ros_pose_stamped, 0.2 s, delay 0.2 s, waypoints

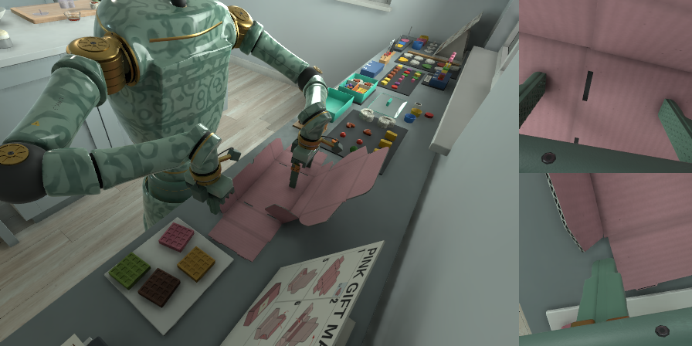R 404 -208 830, 7 10 -99, 99 6 8, 0. L 498 97 795, 0 0 -100, 7 -100 0, 109. Base. Camera 732 -547 1389, -38 63 -67, 81 58 8
right_pose: {position: {x: 0.4036, y: -0.2084, z: 0.8297}, orientation: {x: -0.682, y: -0.729, z: -0.059, w: 0.006}}
right_gripper: {position: 0.0000}
left_pose: {position: {x: 0.4979, y: 0.0970, z: 0.7948}, orientation: {x: 0.999, y: 0.036, z: 0.001, w: 0.001}}
left_gripper: {position: 0.1093}
base: {forward: 0.0000, left: 0.0000, turn_left: 0.000}

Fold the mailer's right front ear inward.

right_pose: {position: {x: 0.3871, y: -0.1726, z: 0.8229}, orientation: {x: -0.680, y: -0.729, z: -0.076, w: -0.001}}
right_gripper: {position: 0.0001}
left_pose: {position: {x: 0.4958, y: 0.0975, z: 0.7844}, orientation: {x: 0.999, y: 0.035, z: -0.005, w: 0.004}}
left_gripper: {position: 0.1095}
base: {forward: 0.0000, left: -0.0001, turn_left: -0.001}
